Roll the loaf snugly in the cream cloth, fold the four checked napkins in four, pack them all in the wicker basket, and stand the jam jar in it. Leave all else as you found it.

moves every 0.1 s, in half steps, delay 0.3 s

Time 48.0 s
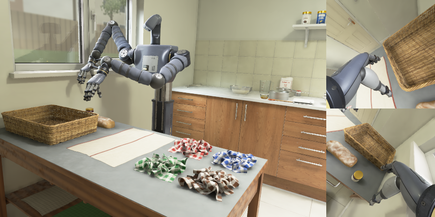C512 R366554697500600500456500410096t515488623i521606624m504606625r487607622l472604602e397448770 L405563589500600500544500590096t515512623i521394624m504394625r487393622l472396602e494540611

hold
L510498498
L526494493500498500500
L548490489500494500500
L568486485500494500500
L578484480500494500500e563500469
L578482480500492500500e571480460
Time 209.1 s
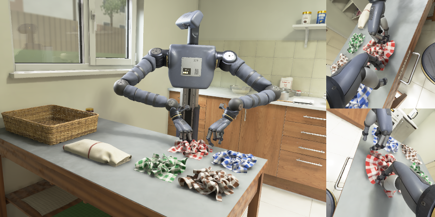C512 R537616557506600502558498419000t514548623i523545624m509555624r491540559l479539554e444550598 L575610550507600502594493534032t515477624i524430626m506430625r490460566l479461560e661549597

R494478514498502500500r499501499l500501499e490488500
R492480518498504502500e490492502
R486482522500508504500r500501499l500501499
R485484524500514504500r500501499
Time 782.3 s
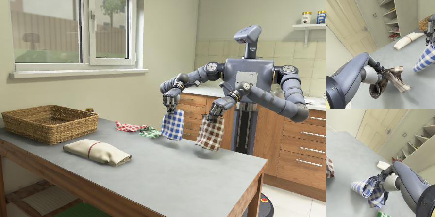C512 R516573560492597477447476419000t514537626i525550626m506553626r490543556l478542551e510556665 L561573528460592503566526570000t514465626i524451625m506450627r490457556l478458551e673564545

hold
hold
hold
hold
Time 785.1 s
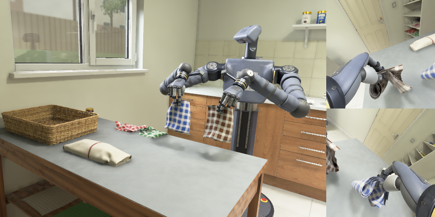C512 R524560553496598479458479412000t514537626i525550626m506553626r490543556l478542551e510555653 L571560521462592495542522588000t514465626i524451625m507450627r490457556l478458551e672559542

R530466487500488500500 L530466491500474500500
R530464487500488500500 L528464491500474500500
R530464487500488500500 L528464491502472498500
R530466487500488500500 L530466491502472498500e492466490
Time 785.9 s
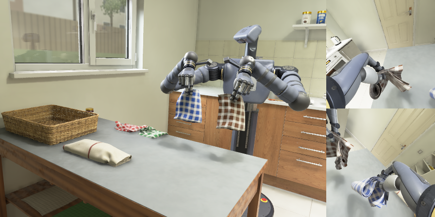C512 R536546547500598478474479406000t514537626i525550626m506553626r490543556l478542551e511550639 L583546517466593483507520598000t515465626i524451625m507450627r490457556l478458551e669550539

L500496500500498498500
hold
hold
hold
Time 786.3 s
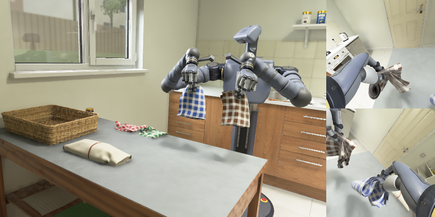C512 R540541545500598479479480404000t514537626i525550626m506553626r490543556l478542551e512548634 L587541516468593480496520598000t515465626i524451625m507450627r490457556l478458551e669545537

hold
hold
hold
hold
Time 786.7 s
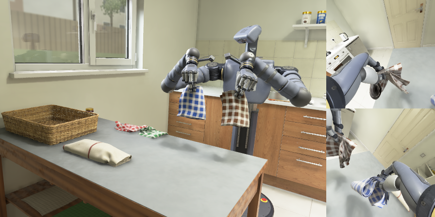C512 R540541545501598479479480404000t514537626i525550626m506553626r490543556l478542551e512548634 L587541516469593480496520598000t515465626i524451625m507450627r490457556l478458551e668545537

hold
L502500500
hold
hold
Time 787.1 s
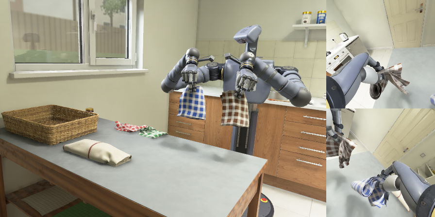C512 R540541545501598479479479404000t514537626i525550626m506553626r490543556l478542551e512548634 L587541516469593480496520598000t515465626i524451625m507450627r490457556l478458551e668545537

hold
hold
hold
B500500498
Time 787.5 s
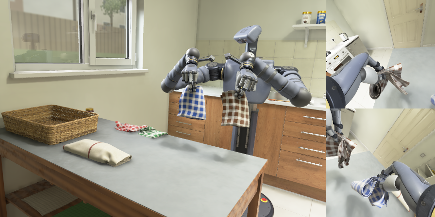C512 R540541545501598479479480404000t514537626i525550626m506553626r490543556l478542551e512548634 L587541516469593480496520598000t515465626i524451625m507450627r490457556l478458551e669545537

B500500493
B500500485
B500500478
R498500502 L496500502 B500500471
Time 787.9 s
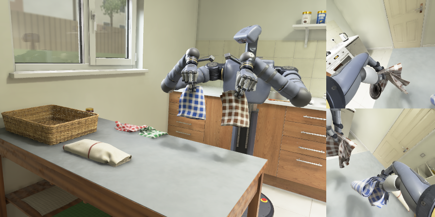C512 R540541545500598479479480404000t514537626i525550626m506553626r490543556l478542551e512548634 L587541516469593480496520598000t515465626i524451625m507450627r490457556l478458551e669545537

R498500502 B500500465
B500500459
L500498502 B500500453
R500500502 B500500447
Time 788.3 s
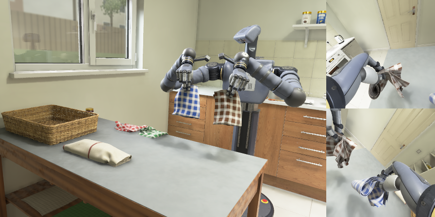C512 R532541553499598479472480406000t514537626i525550626m506553626r490543556l478542551e511548642 L577541521467593483503520598000t515465626i524451625m507450627r490457556l478458551e661545536

B500500442
L498498502 B500500437
R500498502 B500500433
L500500502 B500500428
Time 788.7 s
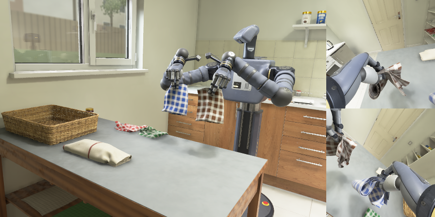C512 R519541571496598479458480411000t514537626i525550626m506553626r490543556l478542551e511548661 L558541532465593488518520596000t515465626i524451625m507450627r490457556l478458551e645545535

B500500425
R500500502 B500500422
B500500420
R500500502500502500500 B500500417
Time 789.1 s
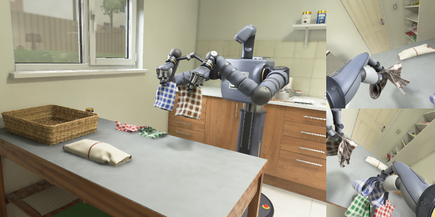C512 R504541599492598481441480422000t514537626i525550626m506553626r490543556l478542551e515548688 L534541553463593495537520591000t515465626i524451625m507450627r490457556l478458551e621545538

B500500415
B500500415
R502498500 B500500415
B500500415
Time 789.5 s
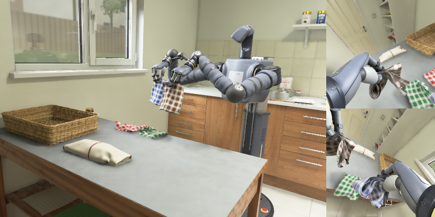C512 R495541635487598483423480439000t514537626i525550626m506553626r490543556l478542551e526548718 L513541583463593504558520579000t514465626i524451625m507450627r490457556l478458551e593545547

B500500415
B500500417
B500500419
B500500421
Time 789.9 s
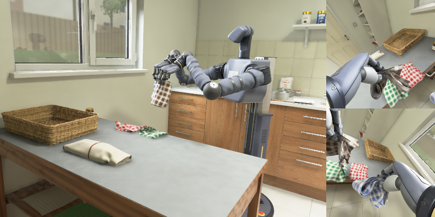C512 R494541669484598487412480458000t514537626i525550626m506553626r490543556l478542551e546548746 L500541614465593512574520564000t514465626i524451625m507450627r490457556l478458551e568545563

B500500424
B500500428
B500500432
R500500498 B500500437
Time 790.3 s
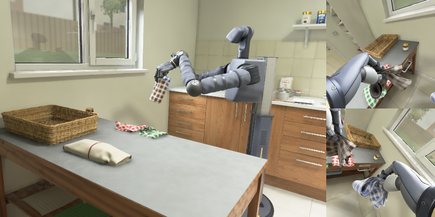C512 R504541709481598491404480483000t514537626i525550626m506553626r490543556l478542551e572548767 L495541655470593521589520542000t514465626i524451625m507450627r490457556l478458551e548545585

B500500442
B500500447
B500500452
R500498498 B500500458
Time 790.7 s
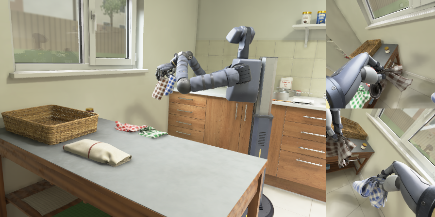C512 R517541736479598495402480503000t514537626i525550626m506553626r490543556l478542551e596548780 L498541684474593527595520523000t514465626i524451625m507450627r490457556l478458551e536545606

L500500498 B500500465
B500500472
R498500496 L498500496 B500500478
B500500484
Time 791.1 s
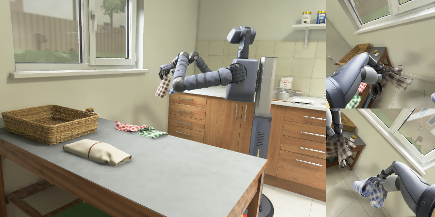C512 R530541753479598498403479516000t514537626i525550626m506553626r490543556l478542551e615548785 L503541705478593530598520510000t514465626i524451625m507450627r490457556l478458551e530545623

R498500498500498500500 L500498496 B500500491
L500498498 B501500499
B506500507
B515500514
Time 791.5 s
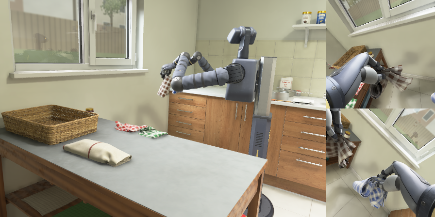C512 R536541759479598500405480522000t514537626i525550626m506553626r490543556l478542551e624548787 L506541713480593531598520504000t514465626i524451625m507450627r490457556l478458551e528545630

B523501522
R492504500 L492506500 B531501529
B538501535
B545502540
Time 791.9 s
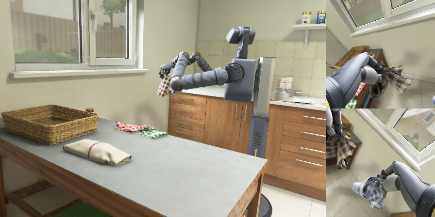C512 R530541758478598499404479519000t514537626i525550626m506553626r490543556l478542551e620548788 L502541711479593531598520506000t514465626i524451625m507450627r490457556l478458551e525545630

L498500498 B551502548
R496500498 B557503552
B562503555
B565504559
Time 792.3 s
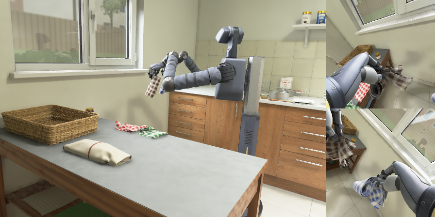C512 R503541751479598496402479508000t514537626i525550626m506553626r490543556l478542551e591548790 L480541700476593528596520517000t514465626i524451625m507450627r490457556l478458551e514545624

B568504562
R500500496 B570504564
B571504563
B571505565
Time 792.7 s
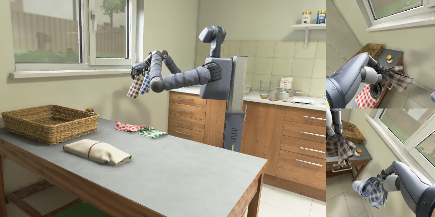C512 R462541734480598493403480491000t514537626i525550626m506553626r490543556l478542551e545548789 L449541680472593524592520534000t514465626i524451625m507450627r490457556l478458551e496545611

B570505564
B569504561
B566504558
B562504556
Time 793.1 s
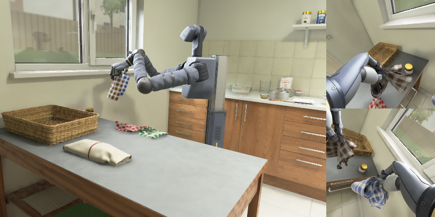C512 R421541707482598489406480472000t514537626i525550626m506553626r490543556l478542551e491548776 L418541651467593518584520551000t515465626i524451625m507450627r490457556l478458551e479545593

B557503552
R504496500 B552503546
B546503542
B539502535
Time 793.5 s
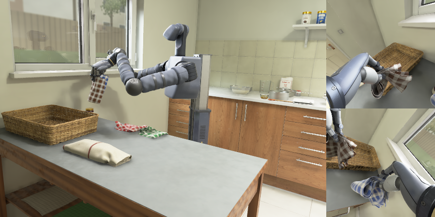C512 R389542675484598486413480456000t514537626i525550626m506553626r490543556l478542551e444548756 L396542621465593512573519565000t515465626i524451625m507450627r490457556l478458551e466545573

R504498502 B532502526
L504496504 B525501520
B517501513
R504498506 L502496506 B508501506
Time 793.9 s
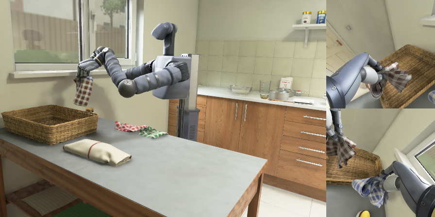C512 R370541651486598485419480445000t514537626i525550626m506553626r490543556l478542551e414548736 L384542597464593508565519574000t515465626i524451625m507450627r490457556l478458551e459545558

hold
hold
L504498500
hold
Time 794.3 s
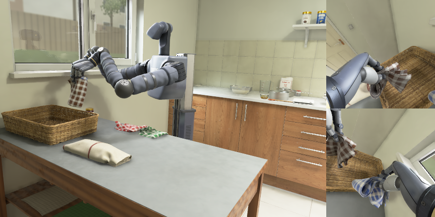C512 R365542644487598484420480443000t514537626i525550626m506553626r490543556l478542551e403548729 L380542591464593506563519576000t515465626i524451625m507450627r490457556l478458551e456545553

hold
hold
hold
B500500500
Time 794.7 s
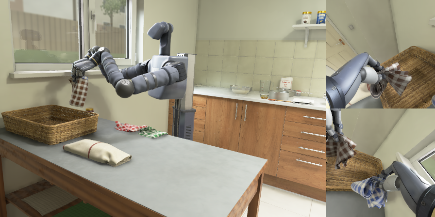C512 R365541644486598484421479443000t514537626i525550626m506553626r490543556l478542551e404548729 L381541591463593506562520576000t515465626i524451625m507450627r490457556l478458551e456545553

hold
hold
hold
hold
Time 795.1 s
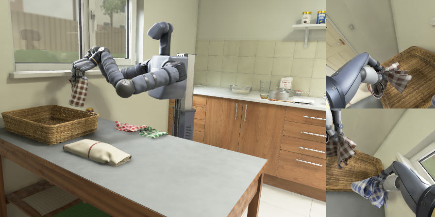C512 R365541644486598484421479443000t514537626i525550626m506553626r490543556l478542551e403548729 L381541591463593506562520576000t515465626i524451625m507450627r490457556l478458551e456545552

hold
hold
hold
hold
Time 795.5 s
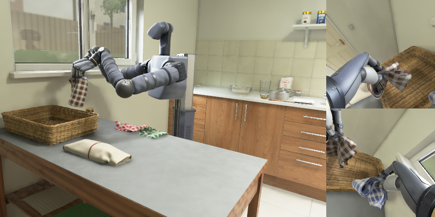C512 R365541644486598484421480443000t514537626i525550626m506553626r490543556l478542551e403548729 L381541591463593506562520576000t515465626i524451625m507450627r490457556l478458551e456545552

hold
hold
hold
hold
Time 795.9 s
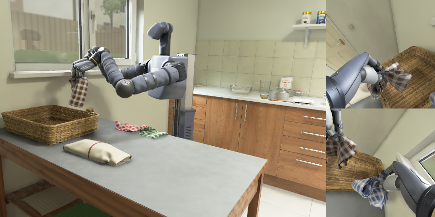C512 R365541644486598484421480443000t514537626i525550626m506553626r490543556l478542551e403548729 L381541591463593506562520576000t515465626i524451625m507450627r490457556l478458551e456545553

hold
hold
hold
hold
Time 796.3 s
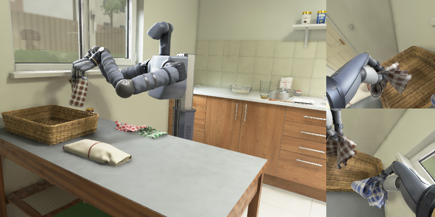C512 R365541644486598484421480443000t514537626i525550626m506553626r490543556l478542551e403548729 L381541591463593506562520576000t515465626i524451625m507450627r490457556l478458551e456545553

hold
hold
hold
hold
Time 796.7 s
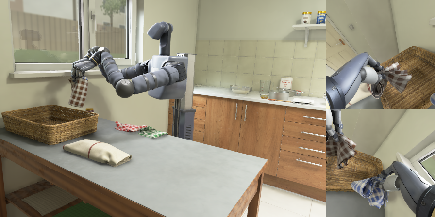C512 R365541644486598484421480443000t514537626i525550626m506553626r490543556l478542551e403548729 L381541591463593506562520576000t515465626i524451625m507450627r490457556l478458551e456545553

hold
hold
hold
hold
